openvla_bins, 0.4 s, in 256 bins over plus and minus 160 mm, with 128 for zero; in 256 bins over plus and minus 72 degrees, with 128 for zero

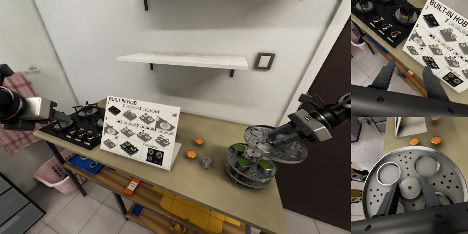R 354 77 465, -68 52 52, 24 -51 83, 39. L -364 8 393, -10 24 97, 99 -7 12, 53. Base. Camera 540, 0 -85 -53

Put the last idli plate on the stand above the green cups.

109 124 145 128 122 124 68 128 128 128 128 128 128 123 128 128 128
